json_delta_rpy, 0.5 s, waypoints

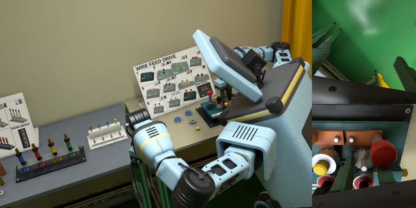R 397 -335 76, 0 0 -100, -44 -90 0, 33. L 373 421 248, 0 0 -100, 0 100 0, 110. Base. Camera -248 1123 1118, 51 -67 -54, -84 -53 -14

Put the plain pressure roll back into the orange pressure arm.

{"right": {"position": {"x": 0.1, "y": -0.1, "z": -0.5}, "rotation": {"roll": 0.0, "pitch": 0.1, "yaw": 0.0}, "grip": 0.44}, "left": {"position": {"x": 0.3, "y": -0.2, "z": 0.0}}, "base": {"forward": 0.0, "left": -0.1, "turn_left": 0.0}}
